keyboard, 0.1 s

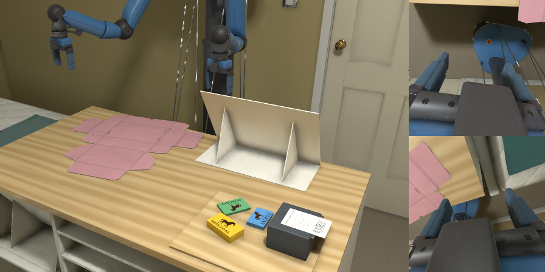R -624 496 1745, 0 100 0, -79 0 62, 94. L 65 553 1606, 0 100 0, -79 0 62, 94. Base. Camera 737, 0 44 90, 100 0 0

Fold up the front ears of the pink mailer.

B 11 -20 1.6
